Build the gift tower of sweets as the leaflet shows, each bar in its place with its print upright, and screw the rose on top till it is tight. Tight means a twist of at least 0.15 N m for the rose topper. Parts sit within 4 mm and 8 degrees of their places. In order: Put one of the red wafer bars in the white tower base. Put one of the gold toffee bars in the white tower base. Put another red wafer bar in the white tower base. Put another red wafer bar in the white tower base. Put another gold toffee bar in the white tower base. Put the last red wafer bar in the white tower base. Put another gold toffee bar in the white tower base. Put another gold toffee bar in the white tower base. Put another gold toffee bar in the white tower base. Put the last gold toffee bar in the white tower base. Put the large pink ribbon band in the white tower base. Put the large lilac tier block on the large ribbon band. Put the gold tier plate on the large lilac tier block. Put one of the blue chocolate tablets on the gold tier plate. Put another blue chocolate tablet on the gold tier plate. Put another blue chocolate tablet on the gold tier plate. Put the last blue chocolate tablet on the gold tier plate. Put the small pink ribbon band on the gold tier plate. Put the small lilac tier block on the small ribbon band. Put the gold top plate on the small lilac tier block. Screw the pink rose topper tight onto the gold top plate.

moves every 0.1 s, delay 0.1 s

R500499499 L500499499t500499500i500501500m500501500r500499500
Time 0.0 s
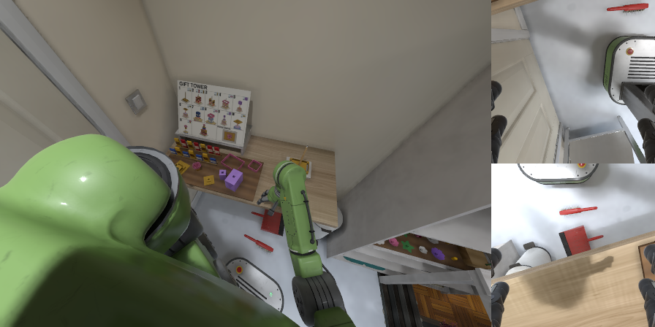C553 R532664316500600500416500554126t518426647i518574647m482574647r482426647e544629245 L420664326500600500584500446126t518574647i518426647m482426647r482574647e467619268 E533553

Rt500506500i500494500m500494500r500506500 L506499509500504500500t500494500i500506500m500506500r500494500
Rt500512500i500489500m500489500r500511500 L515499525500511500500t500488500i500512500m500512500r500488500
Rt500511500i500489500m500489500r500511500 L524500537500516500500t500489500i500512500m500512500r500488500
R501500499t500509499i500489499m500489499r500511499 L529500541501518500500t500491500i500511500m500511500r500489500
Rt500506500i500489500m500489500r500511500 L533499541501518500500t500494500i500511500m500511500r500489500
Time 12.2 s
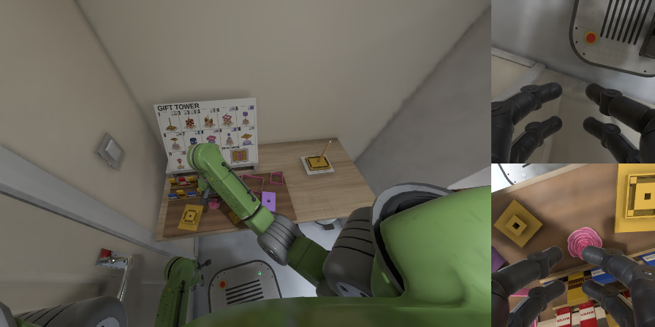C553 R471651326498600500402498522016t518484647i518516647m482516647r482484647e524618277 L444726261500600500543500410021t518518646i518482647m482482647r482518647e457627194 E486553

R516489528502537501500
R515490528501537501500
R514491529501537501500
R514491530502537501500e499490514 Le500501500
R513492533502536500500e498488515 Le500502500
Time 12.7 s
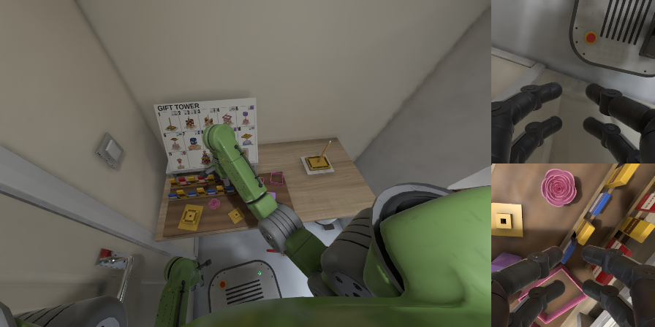C553 R480646344497600504445495583016t518484647i518516647m482516647r482484647e524614285 L444726261500600500543500410021t518518646i518482647m482482647r482518647e457627194 E486553

R513493535502534500500e497491519
R511499531502528500500e497496518
R508505525502521500500e498500512
R504509514502511500500e500503504
R501511504
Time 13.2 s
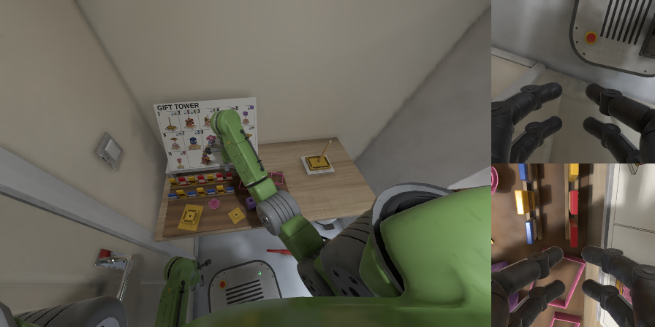C553 R484646358499600507487493599016t518484647i518516647m482516647r482484647e523611293 L444726261500600500543500410021t518518646i518482647m482482647r482518647e457627194 E486553

R500508498
hold
hold
hold
R501508499500500501500
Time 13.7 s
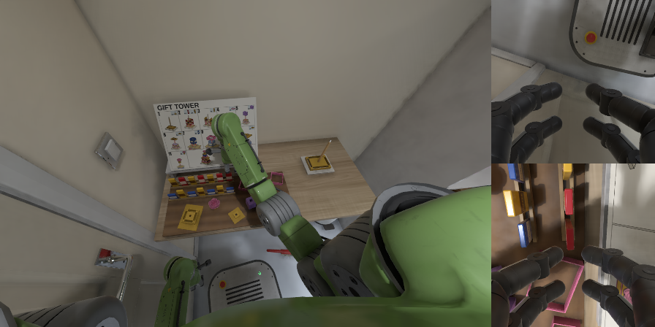C553 R484648358499600508487492599016t518484647i518516647m482516647r482484647e523612292 L444726261500600500543500410021t518518646i518482647m482482647r482518647e457627194 E486553

R501516498
R501519498
R501518498
R501517499
R500516499
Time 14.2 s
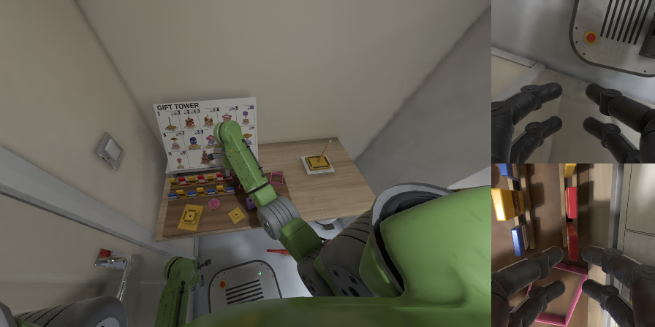C553 R484658358499600507487492599016t518484647i518516647m482516647r482484647e524618291 L444726261500600500543500410021t518518646i518482647m482482647r482518647e457627194 E486553

R500512499
R501509499
R501505499
hold
hold
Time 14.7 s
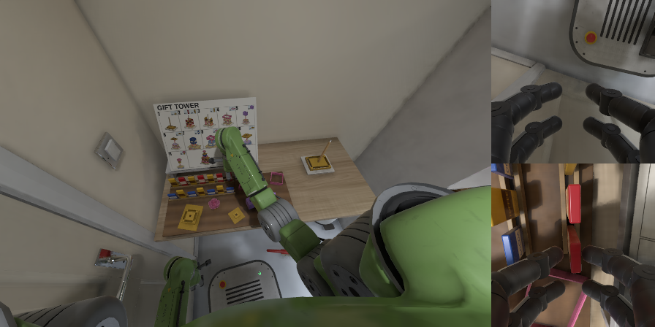C553 R484662358499600508487492599016t518484647i518516647m482516647r482484647e524621290 L444726261500600500543500410021t518518646i518482647m482482647r482518647e457627194 E486553

Rt500507500i500494500
hold
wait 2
Rt500502499i500495499
Rt500503499i500493498
Rt500504498i500491497
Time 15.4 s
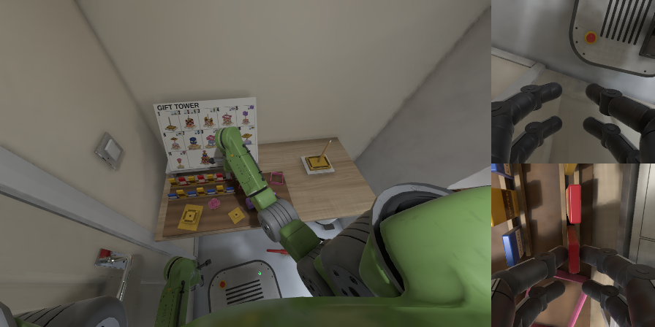C553 R484662358499600508487492599006t518489647i518511647m482516647r482484647e524621290 L444726261500600500543500410021t518518646i518482647m482482647r482518647e457627194 E486553

Rt500505497i500490496
Ri500490495
Rt500507497i500489495
hold
hold
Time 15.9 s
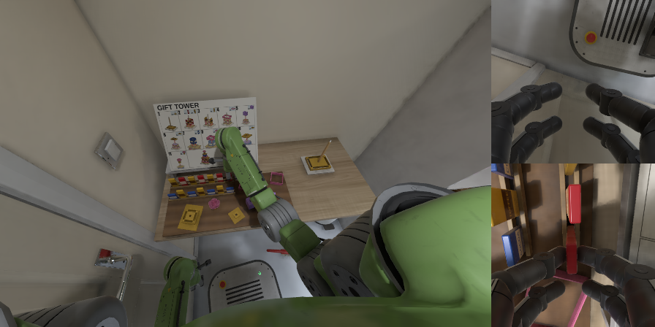C553 R484662358499600508487492599004t518489647i518509646m482516647r482484647e524621290 L444726261500600500543500410021t518518646i518482647m482482647r482518647e457627194 E486553

R501495499
R501489499
R500481499
R500474500
R500465500
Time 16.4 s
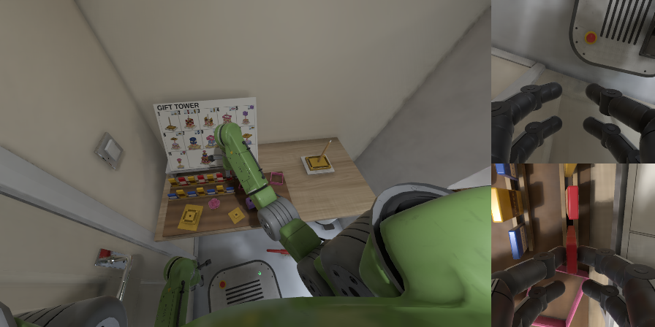C553 R484655358498600508487492599004t518489647i518509646m482516647r482484647e524617291 L444726261500600500543500410021t518518646i518482647m482482647r482518647e457627194 E486553

R501461499
R501466499
R500477499e499480502 Le500501500
R500488499
hold
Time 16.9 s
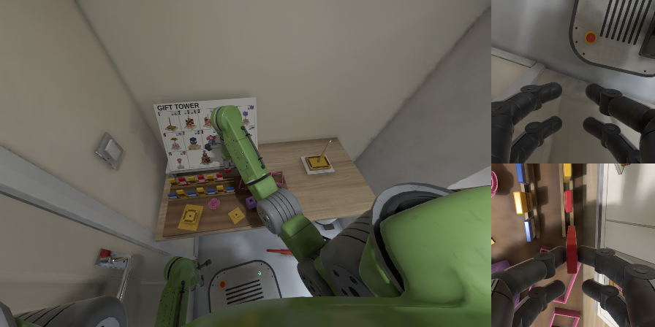C553 R484641358499600508487492599004t518489647i518509646m482516647r482484647e523607293 L444726261500600500543500410021t518518646i518482647m482482647r482518647e457628194 E486553

hold
hold
R515499503
R530498507
R542496511
R549494514
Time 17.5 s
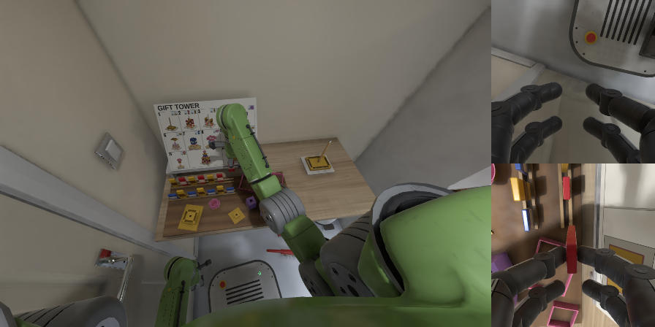C553 R493640360498600508487492599004t518489647i518509646m482516647r482484647e528607293 L444726261500600500543500410021t518518646i518482647m482482647r482518647e457628194 E486553

R552493516
R552493517499500500500
R550493518498501499500
R550491519497502499500
R550491519497501499500
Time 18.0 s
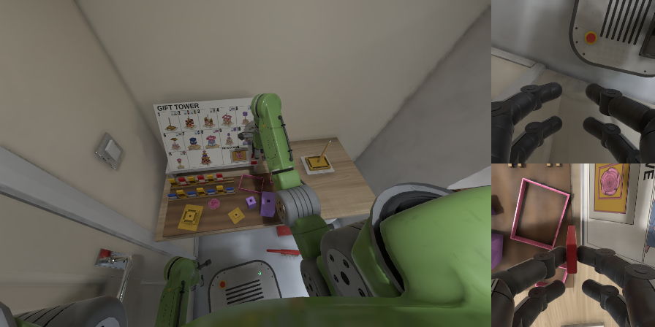C553 R520637370498600505488494599004t518489647i518509646m482516647r482484647e537602298 L444726261500600500543500410021t518518646i518482647m482482647r482518647e457628194 E486553

R550490519497501499500
R550490518498501499500
R550490518499501499500
R550490518
R550489519
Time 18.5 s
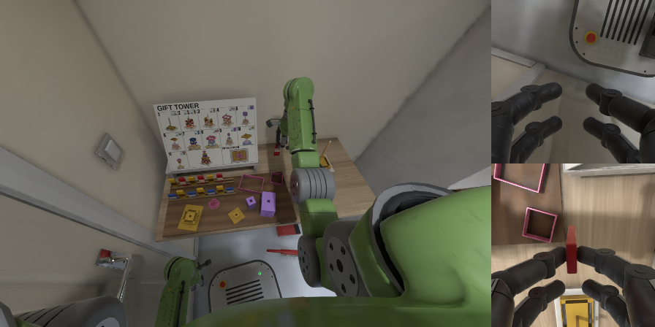C553 R547632381499600500490500599004t518489647i518509646m482516647r482484647e547594309 L444726261500600500543500410021t518518646i518482647m482482647r482518647e457628194 E486553

R549490518
R549491518
R550491517
R550491517
R550492516
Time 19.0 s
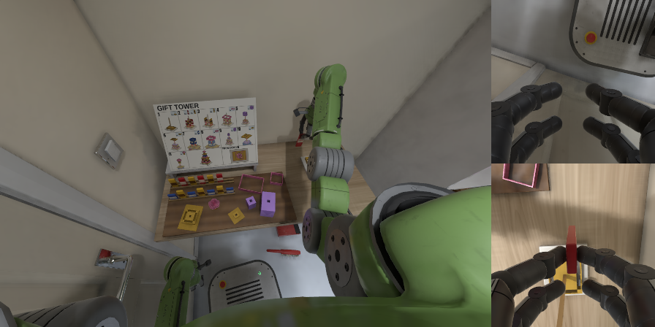C553 R574627391499600500490500599004t518489647i518509646m482516647r482484647e560586320 L444726261500600500543500410021t518518646i518482647m482482647r482518647e457628193 E486553

R551494515
R551495513
R548497511
R540499507
R531500504
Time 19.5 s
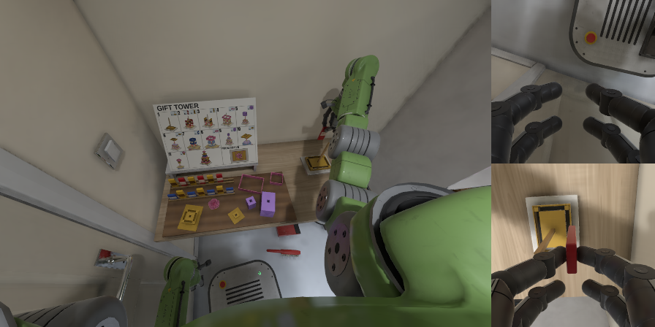C553 R601625398499600500490500599004t518489647i518509646m482516647r482484647e575577328 L444726261500600500543500410021t518518646i518482647m482482647r482518647e456628193 E486553

R522501502
R514502501
R506501500
hold
hold
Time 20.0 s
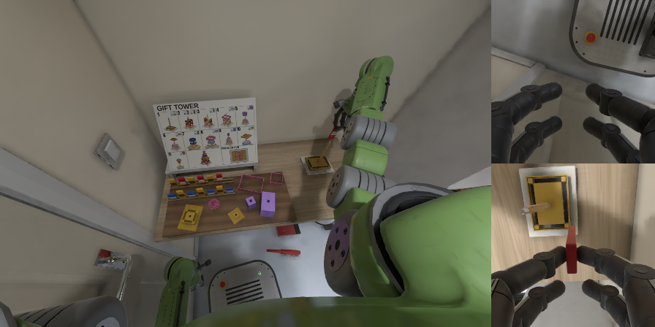C553 R610626400499600501490499599004t518489647i518509646m482516647r482484647e579574330 L444726261500600500543500410021t518518646i518482647m482482647r482518647e456628193 E486553

R499499498
hold
R499501498
R497513499
R494527500500499500500
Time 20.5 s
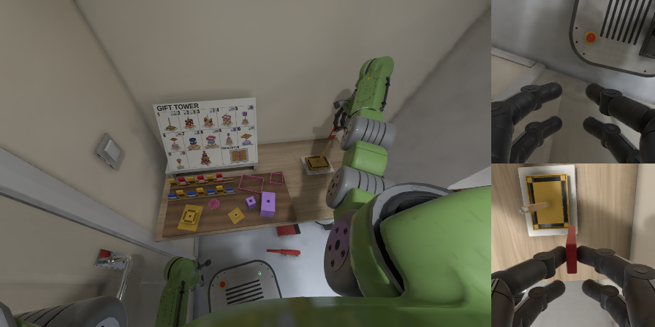C553 R610627400499600501490499599004t518489647i518509646m482516647r482484647e578577329 L444726261500600500543500410021t518518646i518482647m482482647r482518647e456628193 E486553

R494540498499498499500
R494545496
R496540494500499500500
R497530493501499500500
R498521492
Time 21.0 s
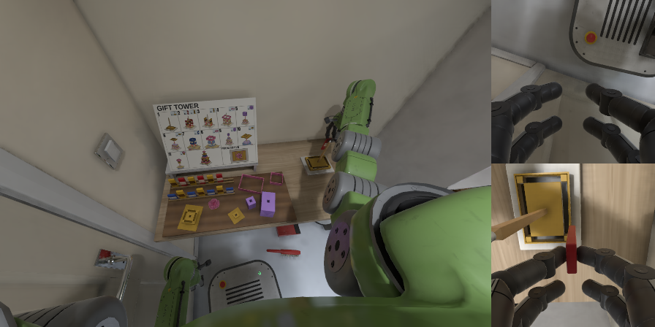C553 R608649398499600499487501599004t518489647i518509646m482516647r482484647e577590327 L444726261500600500543500410021t518518646i518482647m482482647r482518647e456628193 E486553

R499514492
R500507495
hold
hold
hold
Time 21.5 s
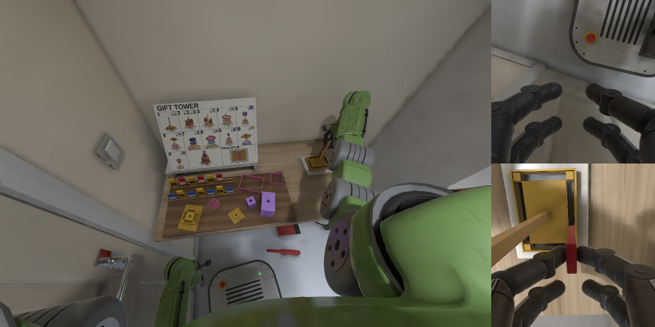C553 R608654396500600500487500599004t518489647i518509646m482516647r482484647e576594326 L444726261500600500543500410021t518518646i518482647m482482647r482518647e456628193 E486553

hold
R499498498
R499501498499500500500e500501500 Le499496502
R500505499498500501500
R500508499498500501500
R499508499
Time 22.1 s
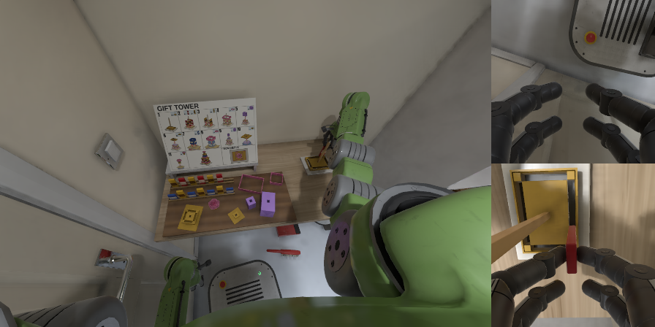C553 R608657396499600498487502599004t518489647i518509646m482516647r482484647e577593327 L444726261500600500543500410021t518518646i518482647m482482647r482518647e456627194 E486553

R499508499
R501508499
R501507498
R500504498
R500501499
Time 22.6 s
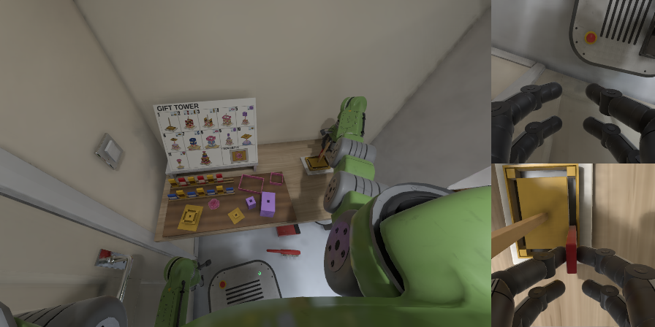C553 R608661396499600498487502599004t518489647i518509646m482516647r482484647e577593328 L444726261500600500543500410021t518518646i518482647m482482647r482518647e456627194 E486553

hold
hold
hold
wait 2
R498498498
R497498497
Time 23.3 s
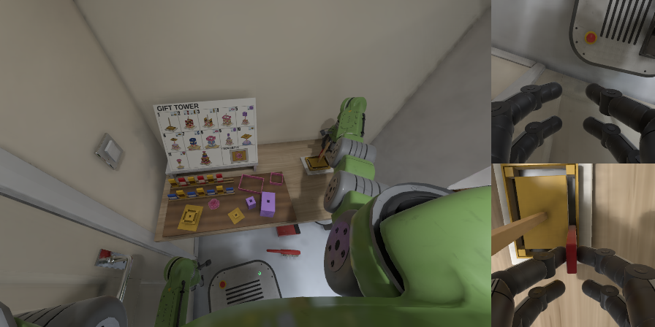C553 R608661396499600498487502599004t518489647i518509646m482516647r482484647e577593327 L444726261500600500543500410021t518518646i518482647m482482647r482518647e456627194 E486553

R498498498
hold
hold
Rt500492500i500508500m500502500r500498500
Rt500486499i500507499
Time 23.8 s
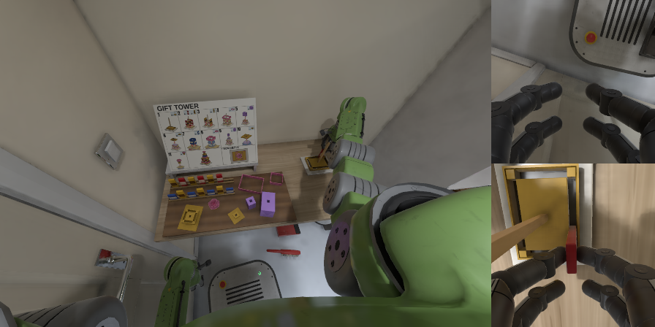C553 R608661396499600498487502599006t518488647i518510646m482516647r482484647e577594327 L444726261500600500543500410021t518518646i518482647m482482647r482518647e456627194 E486553

Rt500489497i500507499
Rt500489500i500509500
Rt500497501i500509501
Rt500500502i500506501
Rt500503501
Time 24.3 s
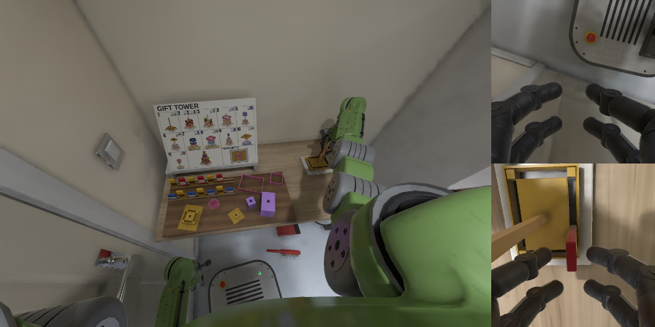C553 R608661396499600498487502599032t518475646i518522646m482518647r482482647e577594327 L444726261500600500543500410021t518518646i518482647m482482647r482518647e456627194 E486553

hold
hold
hold
R499483499
R499466500500498500500
R499453507500492499500
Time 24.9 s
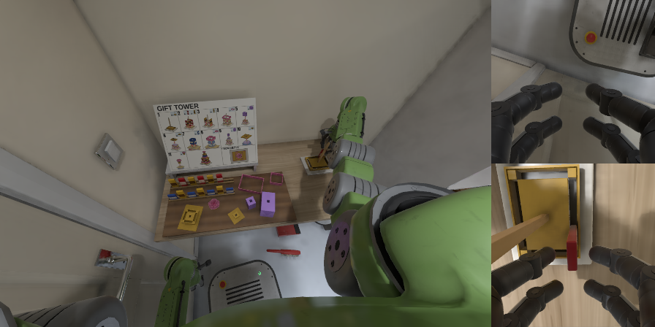C553 R608657396499600498487502599030t518477647i518523646m482518647r482482647e577592327 L444726261500600500543500410021t518518646i518482647m482482647r482518647e456627194 E486553

R496447513500487498500
R485450517501483498500
R472461517501481498500
R458475509501478497500
R446486498501475497500
